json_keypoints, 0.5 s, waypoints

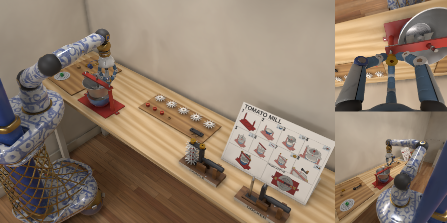R 290 -323 1015, -1 -1 -100, 85 52 -1, 23, tips 0 -18 146, 17 10 146, -17 10 146. Base. Camera -927 -1212 1987, 71 32 -63, 40 -91 0
{"arm": {"points": [291.2, -321.6, 1135.1, 271.8, -334.1, 1015.4, 308.2, -311.8, 1014.8], "thumb": [0.0, -18.4, 145.8], "index": [17.3, 9.9, 145.8], "middle": [-16.7, 10.5, 145.8]}, "base": [0.0, 0.0, 0.000]}

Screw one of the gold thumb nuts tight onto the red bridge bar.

{"arm": {"points": [288.5, -321.7, 1123.7, 275.6, -330.3, 1003.9, 299.2, -315.9, 1003.5], "thumb": [0.0, -4.6, 139.2], "index": [-1.8, -0.2, 134.8], "middle": [1.3, 1.1, 136.4]}, "base": [0.1, 0.2, 0.000]}
